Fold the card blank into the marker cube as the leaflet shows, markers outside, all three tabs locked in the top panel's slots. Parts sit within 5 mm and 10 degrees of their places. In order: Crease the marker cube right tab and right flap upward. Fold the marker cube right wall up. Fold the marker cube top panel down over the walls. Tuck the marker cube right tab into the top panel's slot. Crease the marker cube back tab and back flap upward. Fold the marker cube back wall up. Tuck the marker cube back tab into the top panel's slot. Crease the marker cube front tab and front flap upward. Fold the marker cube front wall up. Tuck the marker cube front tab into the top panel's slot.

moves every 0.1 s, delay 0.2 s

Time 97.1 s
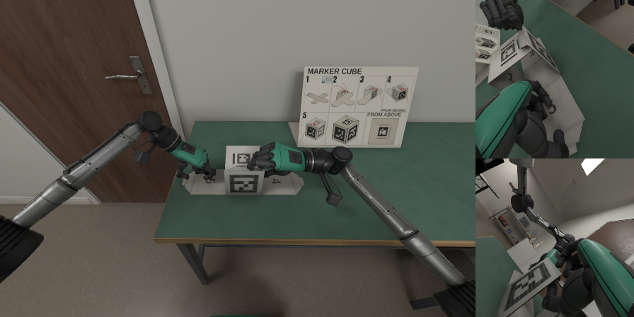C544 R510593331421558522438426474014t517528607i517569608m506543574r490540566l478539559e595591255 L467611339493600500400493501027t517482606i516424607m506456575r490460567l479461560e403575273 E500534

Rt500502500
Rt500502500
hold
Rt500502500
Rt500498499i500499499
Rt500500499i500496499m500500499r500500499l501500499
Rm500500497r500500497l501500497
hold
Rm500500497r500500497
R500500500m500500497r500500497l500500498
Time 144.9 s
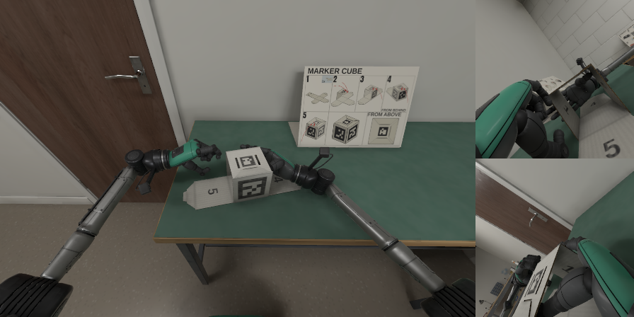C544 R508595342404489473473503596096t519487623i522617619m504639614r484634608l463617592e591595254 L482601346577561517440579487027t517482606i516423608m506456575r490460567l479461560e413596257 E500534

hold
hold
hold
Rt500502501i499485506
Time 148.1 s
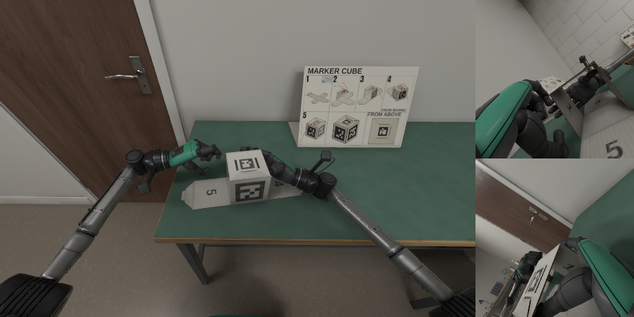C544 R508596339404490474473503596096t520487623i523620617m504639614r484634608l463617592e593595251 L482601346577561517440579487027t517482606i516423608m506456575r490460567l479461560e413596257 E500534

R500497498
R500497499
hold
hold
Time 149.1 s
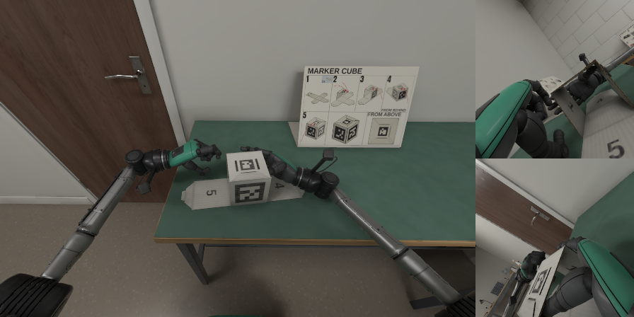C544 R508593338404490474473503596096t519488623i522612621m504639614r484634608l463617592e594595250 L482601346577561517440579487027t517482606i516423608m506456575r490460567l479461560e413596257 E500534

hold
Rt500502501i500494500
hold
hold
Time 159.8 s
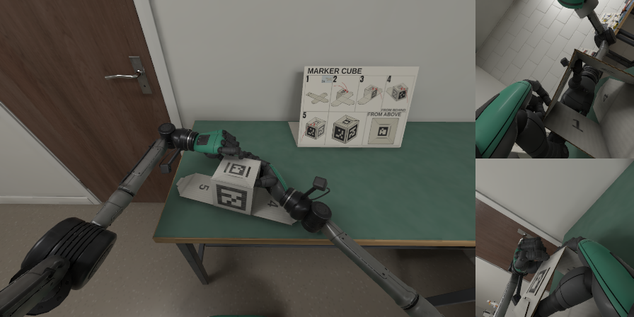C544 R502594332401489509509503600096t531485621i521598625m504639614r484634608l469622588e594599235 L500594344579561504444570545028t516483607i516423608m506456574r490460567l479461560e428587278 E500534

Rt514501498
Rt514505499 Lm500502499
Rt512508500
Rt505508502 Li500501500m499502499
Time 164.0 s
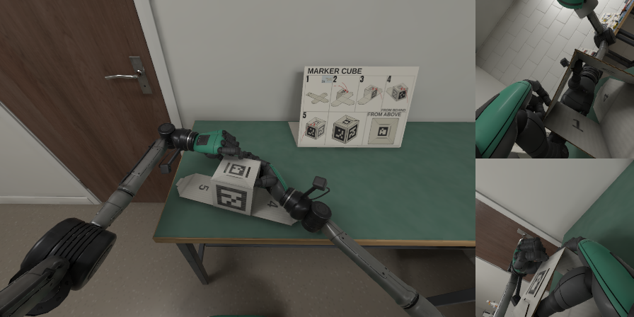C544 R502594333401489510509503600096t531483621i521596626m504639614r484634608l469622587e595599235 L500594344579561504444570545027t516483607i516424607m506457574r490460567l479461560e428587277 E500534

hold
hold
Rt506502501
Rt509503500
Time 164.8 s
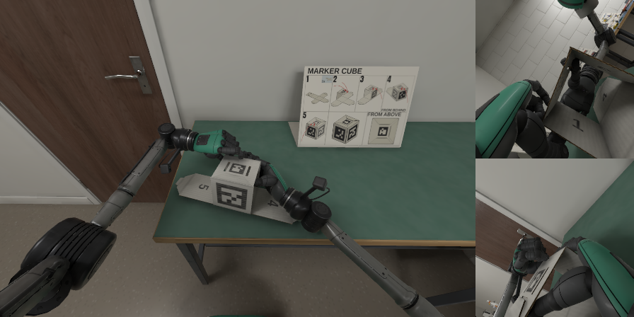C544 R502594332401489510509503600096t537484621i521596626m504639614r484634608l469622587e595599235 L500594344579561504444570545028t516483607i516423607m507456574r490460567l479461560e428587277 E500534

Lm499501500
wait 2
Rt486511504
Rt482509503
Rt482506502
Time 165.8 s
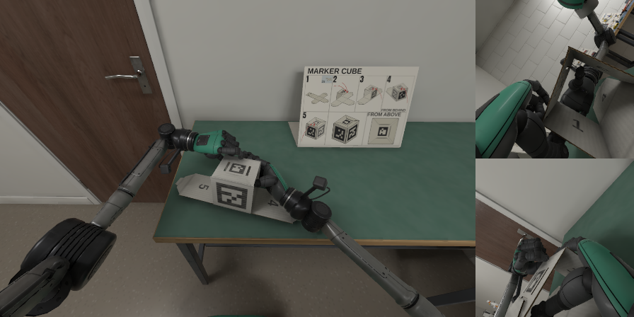C544 R502593333401489510509503600096t520493624i521596626m504639614r484634608l469622587e595599235 L500594344579561504444570545028t516483607i516423607m506457574r490460567l479461560e428587277 E500534

Rt502500500
hold
hold
Rt492496499i500504500 Li500503500
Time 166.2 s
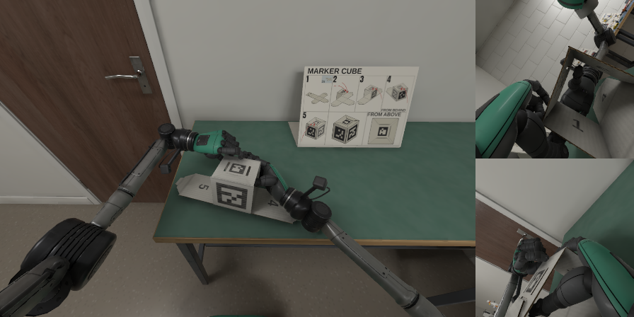C544 R502593333401489510509503600096t525493624i521596626m504639614r484634608l469622587e595599235 L500594344579561504444570545028t516483607i516423608m507456574r490460567l479461560e428587277 E500534

Rt491496499 Li500503499
hold
Rt496499500 Lm499502500
hold
Rt499500500
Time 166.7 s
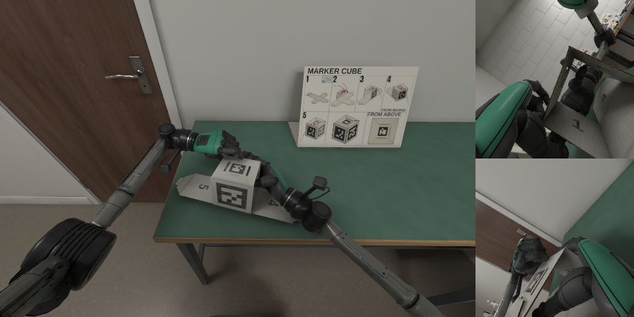C544 R502593333401489510509503600096t517490624i521600626m504639614r484634608l469622587e595599235 L500594344579561504444570545028t516483607i516423608m507456574r490460567l479461560e428587277 E500534

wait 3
R501502501 L500501501m501501501
R502503501 L498497503
R502504501 L491495506501502500500i500503499
R501504500 L484494506503504501500i500501500m500499500
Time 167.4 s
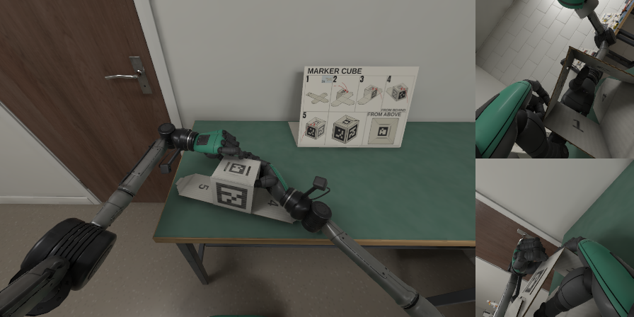C544 R502594333401489510509503600096t515489623i521600626m504639614r484634608l469623586e595599235 L500594344579561504444570545027t516483607i516424608m506458574r490460567l479461560e428587277 E500534

L483494499505508502500i500499500
L487495490506511502500i500498500
L493496481506512501500
L499497476506512500500
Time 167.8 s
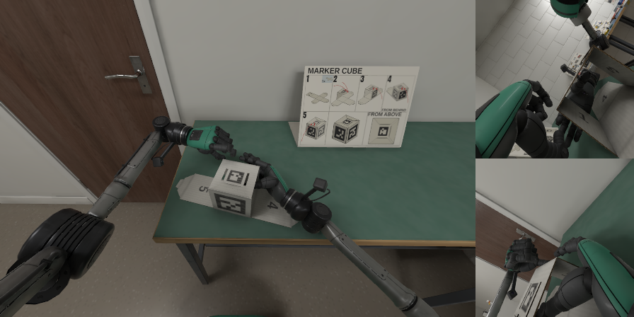C544 R502595333401489510509503600096t515489623i521600626m504639614r484634608l469623586e594600233 L494592344578562500447566553027t516483607i516425607m506457575r490460567l479461560e427583280 E500534

L504500478506510499500
R500500500 L508502485505508498500
L507506491e502501500
L504509496500502500500e499500499
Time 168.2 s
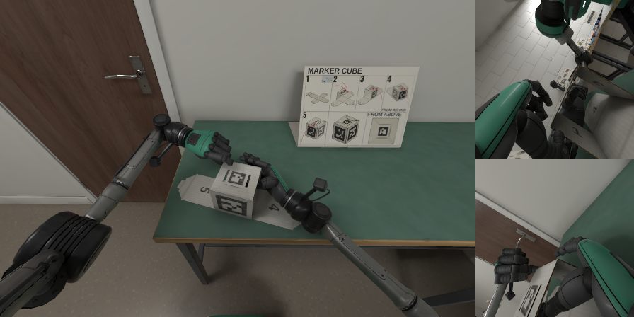C544 R502595333401489510509503600096t515489623i521600626m504639614r484634608l469623586e594600234 L494591335578562494456561566027t516483607i516424607m506457575r490460567l479461560e426584279 E500534

L500509497
L499507497
L499504498
hold
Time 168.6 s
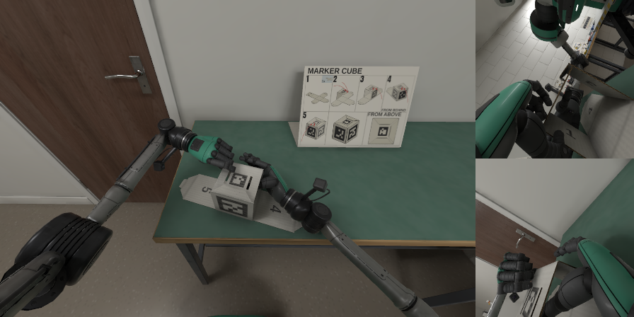C544 R502595333401489510509504600096t515489623i521600626m504639614r484634608l469623586e594600233 L495595333578562492459561568028t516483607i516424607m506457575r490460567l479461560e426585279 E500534

Rt501499500
Rt502499500 Lm500500499
Rt503499500
R503500499t503499499 L500501500500499501500
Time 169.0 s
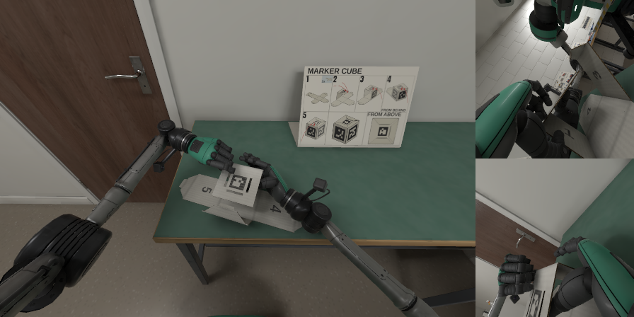C544 R502595333401489510509503600096t514489623i521600626m504639614r484634608l468623586e593600234 L495595333578562492459560568028t516483607i516424607m506456575r490460567l479461560e426585278 E500534

R511500497t503500499 L499499500501497503500
R522500495t502501500 L499498500502496505500
R536499492t499502501e515491481 L499498501502494506500
R544496491501498498500t498501501 L499498503501494507500m500500501
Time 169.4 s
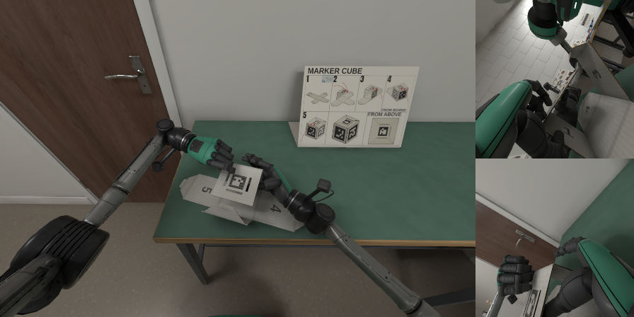C544 R506595332401489510509503599096t518488623i521600626m504639614r484634608l468623586e594600232 L495595333576564495455558568028t516483607i516424607m506456574r490460567l479461560e425585277 E500534

R542491491502494495500t498500500 L499497505501494506500
R533487492503490491500 L500498506501495504500
R523486493503488489500t499499500 L501500505
R517486493503487489500 L501500504i499500501
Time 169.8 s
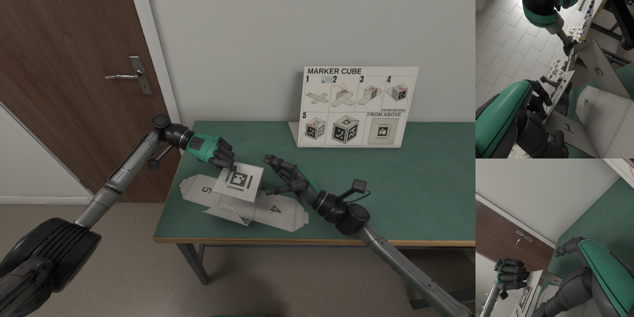C544 R522593328400494504504501600096t516490623i521600626m504639614r484634608l468623586e603594226 L494594335570571503444552564028t516483607i516424607m506456574r490460567l479461560e421585277 E500534

R515487493503487489500
R514487493503487488500
R514487494504487488500
R513487494504486488500
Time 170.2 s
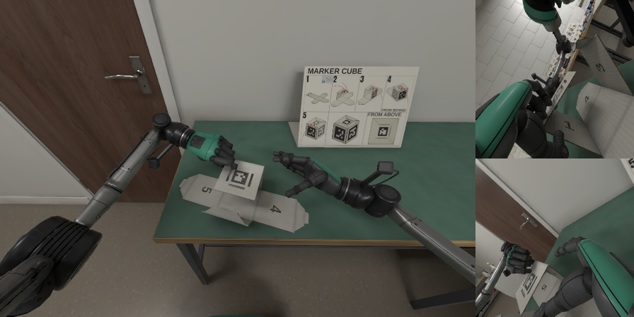C544 R530589324402511486485498599096t515489623i521600626m504639614r484634608l468623586e614582229 L494594336570572504443552564028t516483607i516423608m506456575r490460567l479461560e422585277 E500534

R513487493503486489500
R513487493503487489500
R512486494504488488500 Li500500499
R511485495505489487500
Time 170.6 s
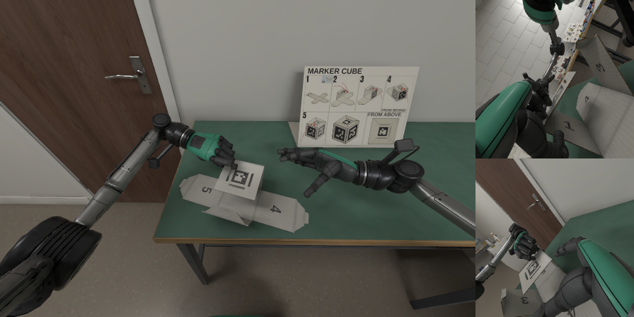C544 R536584320410529468466497594096t515489623i521600626m504640614r484634608l468623586e619572235 L494594336570572504443552564028t516483607i516423608m506456575r490460567l479461560e422585277 E500534

R509485496506491486500
R506484498508493486500 L500500500i500501500
R503483501510496486500e505482507
R501482503511499487500
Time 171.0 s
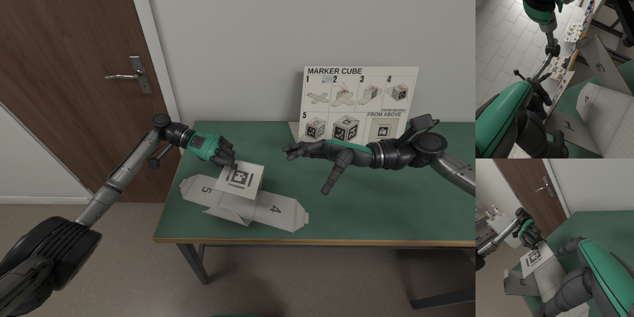C544 R541579318423549459452498588096t515489623i521600626m504639614r484634608l468623586e622565239 L494594336570572504443552564028t516483607i516423607m506456575r490460567l479461560e422585277 E500534

R499483504511500487500
R497483504512501487500
R497484505512502487500
R497484505512502488500
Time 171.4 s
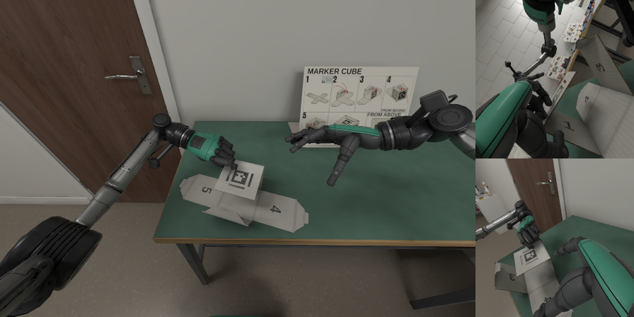C544 R541573320436569467449494586096t515489623i521600626m504639614r484634608l468623586e623559242 L494595336570572504443552564028t516483607i516424607m506456575r490460567l479461560e422585277 E500534

R497485505511502489500
R497488504510502490500
R498491503507501493500
R499494502505501495500
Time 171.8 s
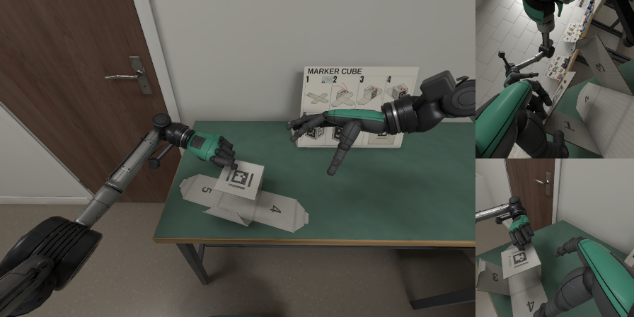C544 R541567323448584482450488586096t515489623i521600626m504640614r484634608l468623586e624555244 L494595336570572504443552564028t516483607i516424607m506456575r490460567l479461560e422585277 E500534

R499497501
hold
hold
hold
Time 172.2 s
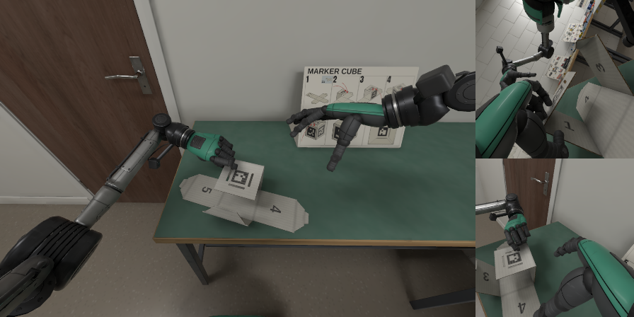C544 R540565324453588487451486586096t515489623i521600626m504639614r484634608l468623586e624554245 L494595336570572504443552564028t516483607i516424607m506456575r490460567l479461560e422585277 E500534

L500500501 B499500500
L500500504 B497500500
R500499499 L500499506 B494500500
L500499508 B491500500
L500499510 B489500500
L500499512 B488500500
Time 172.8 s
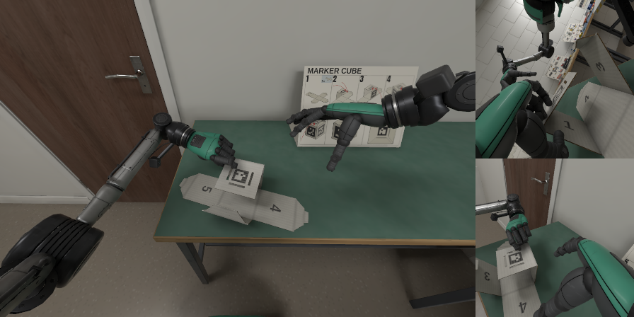C544 R540565324453588487451486586096t515489623i521600626m504640614r484634608l468623586e624554245 L494595338570571503443552564028t516483607i516424607m506456575r490460567l479461560e423584278 E500534

L500499514 B486500500
L500500515 B485500500
L500500514 B485500500
L500500514 B485500500
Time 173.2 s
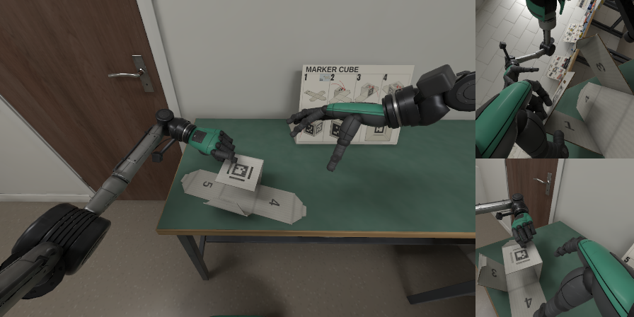C544 R540565323453588487451486586096t515489623i521600626m504639614r484634608l468623586e624554245 L494594343570571503443552564028t516483607i516424607m506456575r490460567l479461560e426580282 E500534

L501500514 B485500500
L500500513 B487500499
L500500511 B489500499
L500500510 B490500500
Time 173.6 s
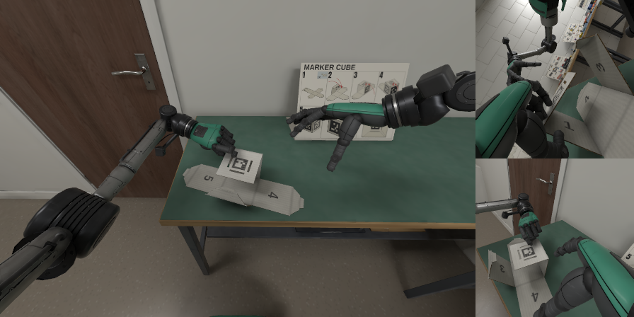C544 R540565324453588487451486586096t515489623i521600626m504640614r484634608l468623586e624554245 L495595349570571503444552564028t516483607i516424607m506456575r490460567l479461560e431575287 E500534

L500500507 B493500500
L500500504 B496500500
Li500499500
hold
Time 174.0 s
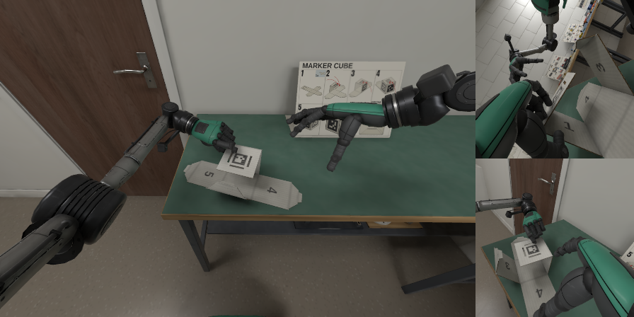C544 R540565324453588487451486586096t515489623i521600626m504639614r484634608l468623586e624554245 L495595353570571503444552564028t516483607i516424607m506456575r490460567l479461560e434571290 E500534

hold
hold
hold
Rt500499500i500503499 Li500501500
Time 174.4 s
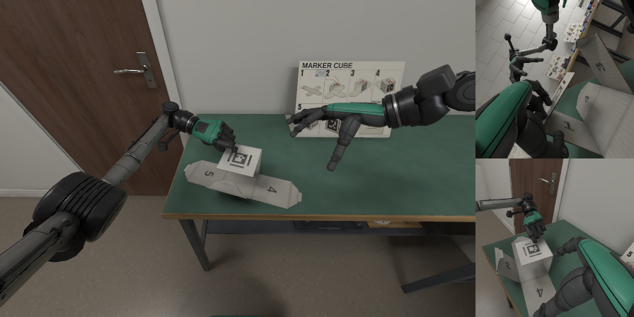C544 R540565324453588487451486586096t515489623i521600626m504639614r484634608l468623586e624554245 L495595354570571503443552564028t516483607i516423607m506456575r490460567l479461560e435570290 E500534

Rt500493497i500511495m500499500r500499500
Rt498484492i500518491m500496498r501499499
Rt499480487i500524485m500496495r502501496l500501498
Rt498483487i500517488m500497494r503497497l501502498
Rt501489490i500512490m500495496r502499497
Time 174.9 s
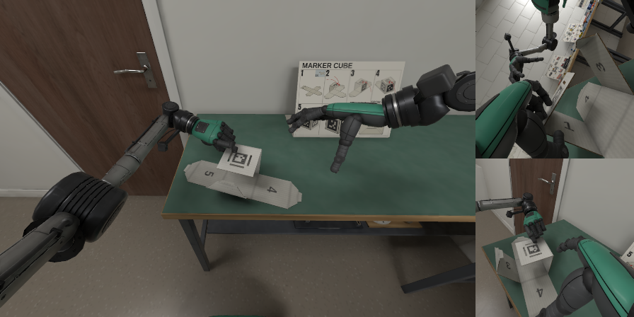C544 R540565324453588487451486586096t514478619i521613619m504636613r485633608l468623586e624554245 L495595354570571504443552564028t516483607i516423607m506456575r490460567l479461560e435570290 E500534

Ri500506495r501499498
Rr501500499
Rt501501500i500501500m500498501r501498501
R496501500501502499500t500504504i500495504m500495504r500494505l501497504
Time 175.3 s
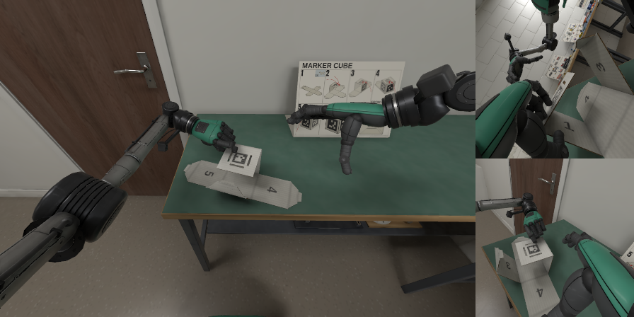C544 R540565324453588487451486586096t515464607i521629607m504630608r487632604l469625584e624554245 L495595354570571504443552564028t516483607i516423607m506456575r490460567l479461560e435570290 E500534

R491501499502504497500
R483502499503507495500i500494504m500495504r500495504l501496504
R476503498505511493500t500503503i500496504m500496504r500496503l501496504
R472503498506513492500 Li500501501
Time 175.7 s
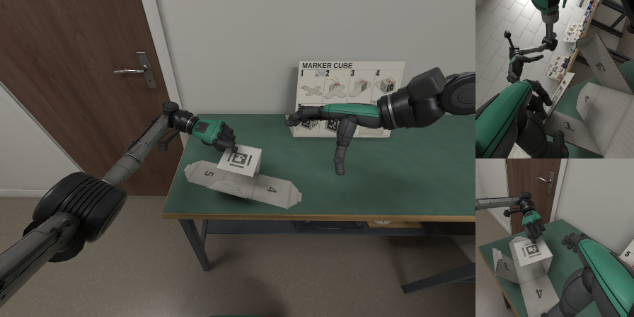C544 R538566324455589491454486588096t515467610i521625611m504626612r487626609l470622587e623554246 L495595354570571504443552564028t516483607i516423607m506456575r490460567l479461560e435570290 E500534

R471503499507513492500t500502502i500501499m499500500
R471504499507513492500t500507504i500496502m500497501
R471504499507513491500t500501500i500499500m500499500
R470503499507513491500t500503501i500497502m500498501
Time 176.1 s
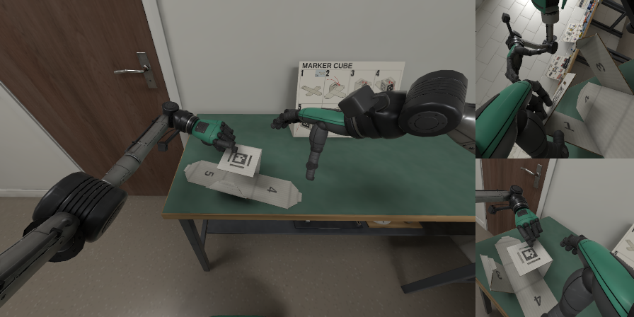C544 R527568324466594506469482593096t515470613i521623613m504623615r487623611l471619590e619558254 L495595354570571504443552564028t516483607i516424608m506456575r490460567l479461560e435570290 E500534

R470503499506513492500t500510504i500494503m500497501 Li500500499
R471504499506513492500t500515507i500491504m500495502
R471504499507513491500i500493503m500496501
R472504499506513491500t500490495i500506497m500504499e456499535
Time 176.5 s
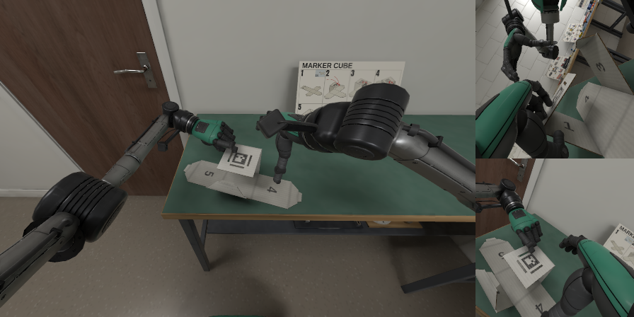C544 R515569324479596520485477596096t515478617i521617616m504620616r487623611l471619590e607565270 L495595354570571504443552564028t516483607i516424608m506456575r490460567l479461560e435570290 E500534

R473504499506512492500i500509496
R477503500505510493500
R482503499504507494500
R489501499503505496500
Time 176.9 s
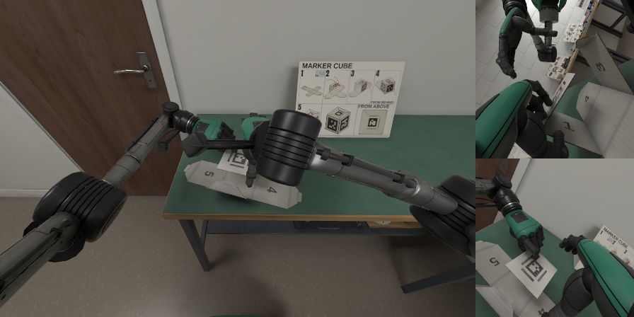C544 R504571324495595531499469595096t515474615i521621614m504622615r487623611l471619590e588565284 L495595354570571504443552564028t516483607i516424607m506456575r490460567l479461560e435570290 E500534

hold
R499500500500500500500
hold
hold
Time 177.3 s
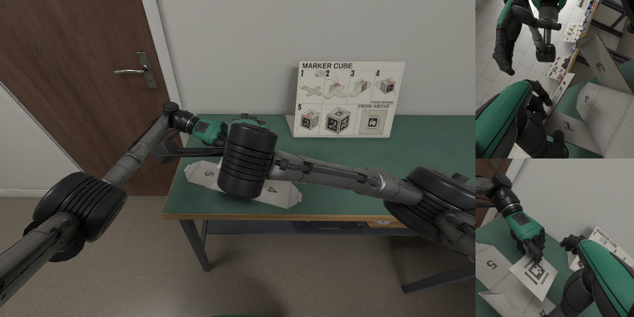C544 R500571324502594535504465594096t515472613i521622614m504623615r487623611l471619590e579565289 L495595354570571504443552564028t516483607i516424607m506456575r490460567l479461560e435570290 E500534

R500505500500501500500 Li500499500
R501514501501503500500 L500499499
R501523502501505500500 L499499498
R501528502502506500500 L499499497
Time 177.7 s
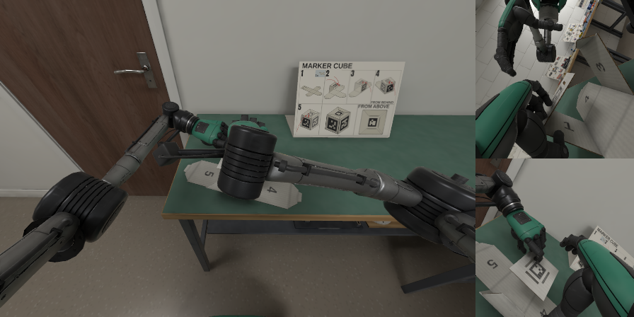C544 R500573324502594534505466594096t515472613i521622614m504623615r487623611l471619590e579565289 L495595354570571504443552564028t516483607i516424607m506456575r490460567l479461560e435570290 E500534

R501528502502506500500e500509496
R501527502502505500500e500507497
R502522504501504500500 L500499500i500501500
R504516507500503500500
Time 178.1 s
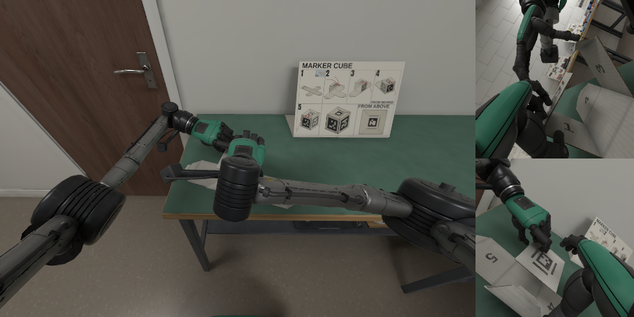C544 R501585325505593536513463592096t515472613i521622614m504623615r487623611l471619590e579569287 L494594353570571504443552564028t516483607i516423607m506456575r490460567l479461560e434571290 E500534

R505508511
R504502514499501500500
R504498515496501501500
R505497516493501501500
